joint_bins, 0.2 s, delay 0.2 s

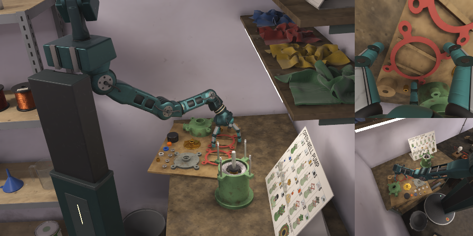R joints 27 44 47 -33 -67 -123, 564 -305 36, 0 0 -100, -22 97 0, 138, tips 0 -78 152, 67 39 152, -67 39 152. Torso joints 725. Base. Camera -928 -946 1041, 75 46 -47, 48 -87 -8

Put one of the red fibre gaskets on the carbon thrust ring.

128 129 124 127 130 130 239 128 128 128 128 128 128 128 128 128 128 128 128 128
